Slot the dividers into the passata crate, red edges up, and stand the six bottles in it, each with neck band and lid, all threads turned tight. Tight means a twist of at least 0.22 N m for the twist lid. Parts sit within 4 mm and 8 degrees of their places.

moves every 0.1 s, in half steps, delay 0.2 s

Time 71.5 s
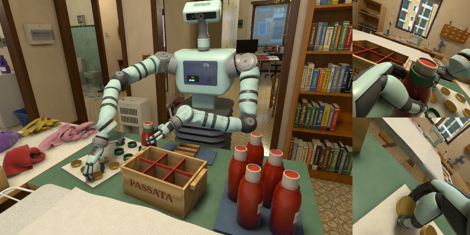C521 R416625431500600500454500411038t513515604i518565606m504565605e428546518 L467598460409542501501500600059t512496605i517426606m503424606e580595482

R502494504
R502476504m501485496
R503450503500502500500
R507418504
R511392509500500500500
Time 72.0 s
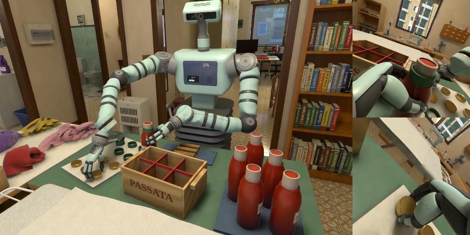C521 R416622431500600500454500411037t513515604i515565605m502564605e427545519 L467598460409542501501500600059t512496605i517426606m503424606e580595482

R524380515500496500500
R542380525500494500500t504539484i502472491
R565398538502490501500
R587418549503486500500
R599436556501486498500t504537485i498474492m500487496
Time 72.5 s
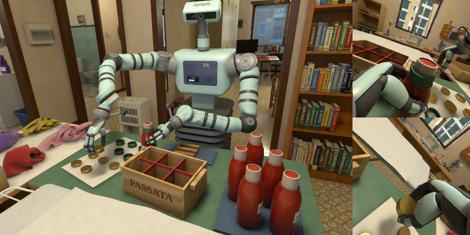C521 R423594435500600499456499410037t512515604i518565605m503565605e421525525 L467598460409542501501500600059t512496605i517426606m503424606e580595482

R606448560501484498500t504535487i497476493m500487497
R609452562503484500500t504533489m500488497
R609454562503484500500t505535487m501487497 Lt505457490m500518497
R602460556501484498500i499475493
R587466549501488498500
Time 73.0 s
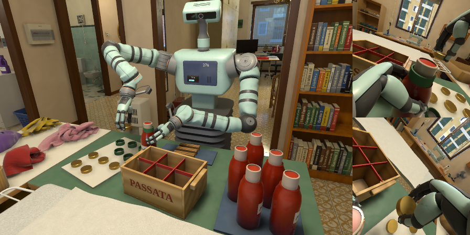C521 R450578450499600499469499405037t512515604i518565605m503565605e418511532 L467598460409542501501500600059t512496605i517426606m503424606e580595482

R561478536503492500500
R539490522503494500500
R519496511501496498500
R509496505
hold
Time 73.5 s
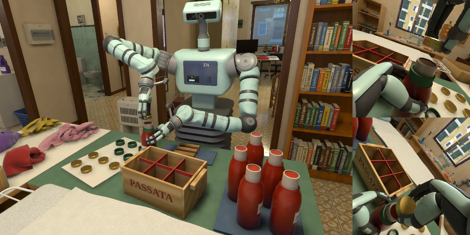C521 R467573460500600500477500403037t513515605i518565605m503565605e421505532 L467598460409542501501500600059t512496605i517426606m503424606e580595482

hold
hold
hold
R503496500
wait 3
R505514504499500502500
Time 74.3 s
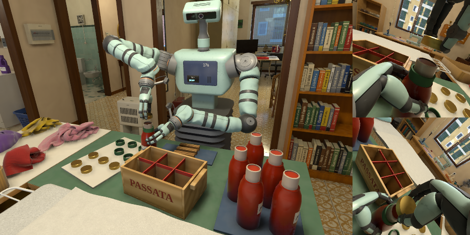C521 R467573460500600500478500403037t513515605i518565605m503565605e421505532 L467598460409542501501500600059t513496605i517426606m503424606e580595482

R503530505496500502500
R502528504
R503522503
R503516503
R503512503
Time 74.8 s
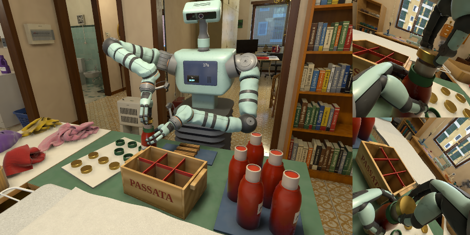C521 R467579460500600499478499403037t513515605i518565605m503565605e420507531 L467598460409542501501500600059t513496605i517426606m502424606e580595482

R503506503
hold
Lt503457490m502518497
hold
R502498501500504500500
R503498500500524500500
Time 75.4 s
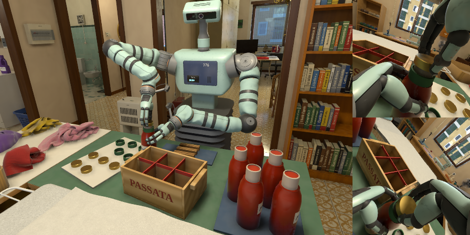C521 R467581460500600499478499403037t513515605i518565605m503565605e420509530 L467598460409542501501500600059t513496605i517426606m503424606e580595482

R503500500500548500500
R504500501500574500500
R506500499502596501500
R506500499502604501500
R503500500500608500500
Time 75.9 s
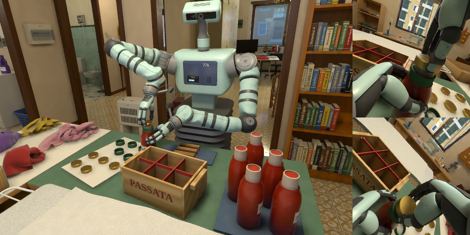C521 R467581460500600499446499416037t512515604i518565605m503565605e426508523 L467598460409542501501500600059t512496605i517426606m503424606e580595482

R503500500500608500500 L503494503500500500500
R503500503502608501500e560524453
R503500503502608501500
R502500501500608500500
R502500501500608500500
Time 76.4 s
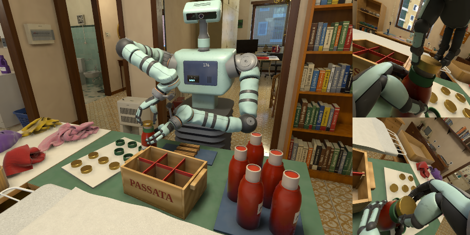C521 R467581460499600500400499501037t511515604i518565605m503565605e443509508 L467598460410543501501499600059t512496605i517426606m503424606e580595482

R502498501500608500500t506536487m500487496
R502498501500608500500e512548486
R500500503498608499500
R500500503498608499500
R500500503500608500500e475544508
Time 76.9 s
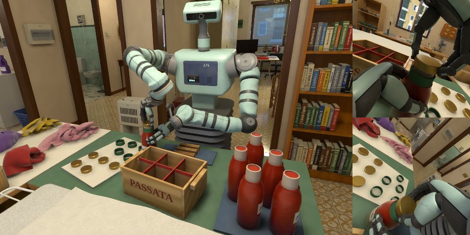C521 R467581460499600502449498586037t512515604i518565605m503565605e451518502 L468598460409542501501499600059t512496605i517426606m503424606e580595482

R500500503500608500500
R499500504498608499500t505537486i499474492
R499500504498608499500
R499500504501610498500t505538485i499473492m501486496
R500500503500610497500
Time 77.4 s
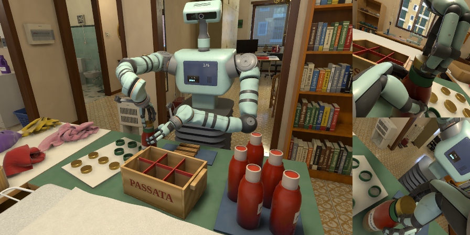C521 R467582460500600501546499589037t513515604i518565605m503564605e440532507 L468598460409542501501499600059t512496605i517426606m503424606e580595482

R502500504498608499500e456600568
R502500504500604497500
R502500501500598497500
R502498501500576497500
R503498500500556497500 Lt505458490
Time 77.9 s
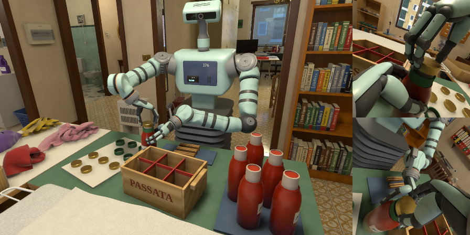C521 R467582460500600500600500508037t513515604i518565605m503564605e426556524 L467598460410543502501499600059t511496605i517426606m503424606e580595482

R503498500498544499500
R503498500498536499500t511536487i498475493
R503496500500524500500t513535487i498477493m499486496
Rt513533489i498479494m499487496
Rt513531490i498480495m499488497
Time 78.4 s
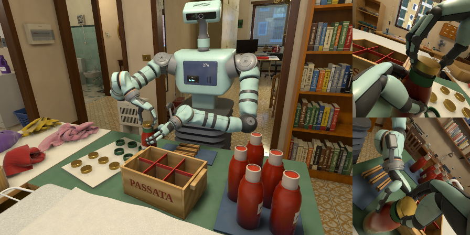C521 R467582461501600499590498457037t507515604i519564605m504565605e424566532 L467598460410543502502499600059t512496605i517426606m503424606e580594481

Rt514532489i498479494m500488496
Rt511525493i498484496m500491497
Rt503509499i499494499m500497499
Rt499500500i499501500m500501500
Rt499499500i499502500m500502500
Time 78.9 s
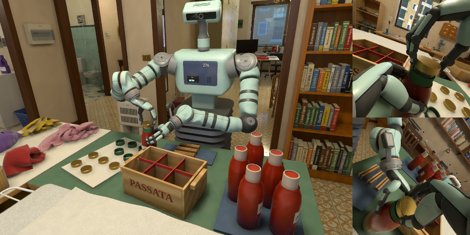C521 R467582461501600499589499454037t508514604i520564605m503565605e424567533 L467598460410543503502499600059t511496605i517426606m503424606e580594481

Rt500499500i499502500m500502500 Lt506458490
Rt500499500i500502500m500503500
R503492503t501495500i500505500m500506500
R503480503t503490500i499510500m500509500
R503468503500498500500t504494500i499507500m500505500
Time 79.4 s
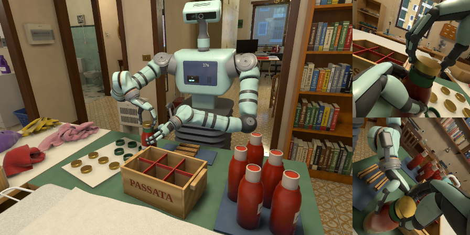C521 R467582460501600499588499453043t507512604i519567605m503567605e424567533 L467598460410543501501500600059t512496605i517426606m503424606e580595482

R499468507500492500500t504497500i499502500m500501500
R496474515500484500500t503501500
R490482528500464500500i500498500
R484488538500446500500
R477492549500430503500e483460502
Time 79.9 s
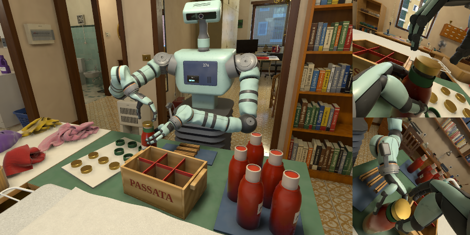C521 R466576462501600499591499459056t512505604i518574606m503573605e423563532 L467598460409543501501500600059t512496605i517426606m503424606e580595482

R475496558500422503500e482454500 L504492501
R477502556502424501500e483452502 L504478501
R479512550502428501500 L503460503
R483538543502440501500 L503438503
R486570535502452501500 L504422501t507457490m500518497e483484480
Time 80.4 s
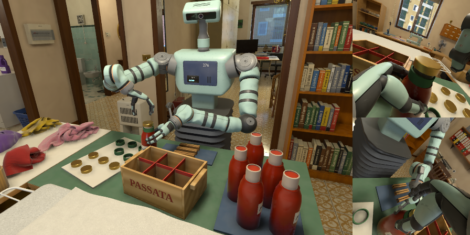C521 R459576475501600499598500522055t512505604i518573606m503573605e418552533 L467597460410543501501500600059t511496605i517426606m503424606e580594482

R491594524500466500500 L504408498e478476474
R496608517500480500500 L502398494e472472474
R499604510499490502500 L505404488e474470475
R501594506499496502500 L508422484e482472475
R503570503 L508446478499500502500e494476476
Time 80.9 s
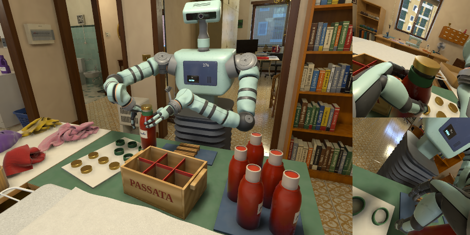C521 R455597483501600500581499559055t512505604i518573606m503573605e417554535 L467576459410543501501500600059t512496605i517426606m502424606e574590477

R504542501 L510468469e504480480
R504518501 L509482455e511480478
R503504503 L505492441e513476475
L499494423e513468469
L495496410e508460465
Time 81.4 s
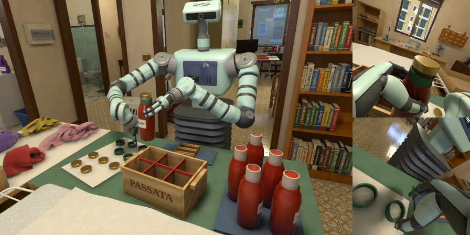C521 R455614483501600500580500560055t512505604i518573606m503573605e420562536 L468565451410543501501500600059t512496605i517426606m502424606e573583471

L494494398499498502500e503454466
L494492398e496452471
L495492412e491456477
L498492428e488464483
L498492449e487472487
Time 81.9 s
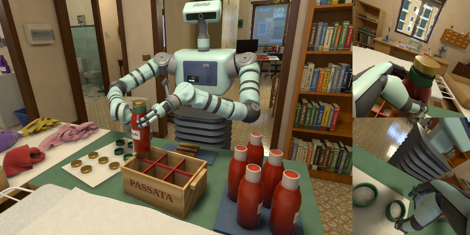C521 R455615483500600500580500560055t512505604i518573606m503573605e420562536 L466565425409542501501500600059t512496605i517426606m502424606e574572462

L500492469
L502492486
hold
hold
L505494504
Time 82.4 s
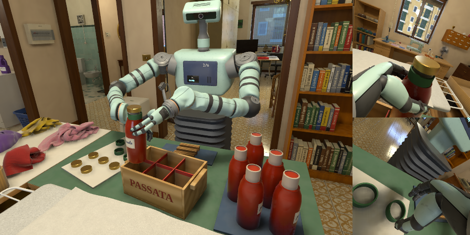C521 R455615483501600500580500560055t512505604i518573606m503573605e420562536 L464565412409542501501500600058t512496605i517426606m502424606e572566459

hold
Lt505457490m502518497
hold
L505494504
hold
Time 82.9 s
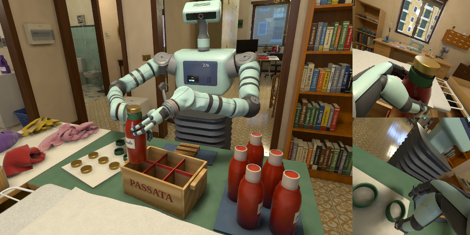C521 R455615483501600500580500560055t512505604i518573606m503573605e420562536 L464565412409542500501500600059t512496605i517426606m502424606e572566459

L506492502
hold
L505492504
L503502505498500499500
L502518507498500496500
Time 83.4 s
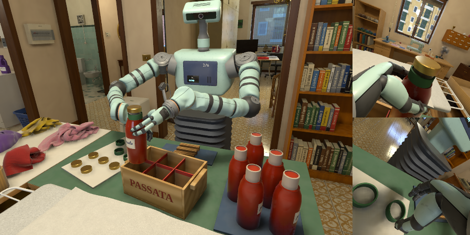C521 R455615483501600500580500560055t512505604i518573606m503573605e420562536 L464565412409542500501500600059t511496605i517426606m503424606e572566459

L502528507
L503528505
L505520504
L506506502
hold
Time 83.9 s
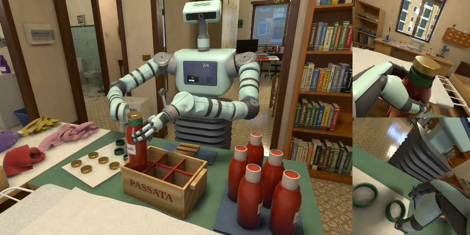C521 R455615483501600500580500560055t512505604i518573606m503573605e420562536 L464572413410544500501501600059t511496605i517426606m503424606e572569461

hold
hold
L503508503
L503524503
R503496503 L503542503500500500500e498512509
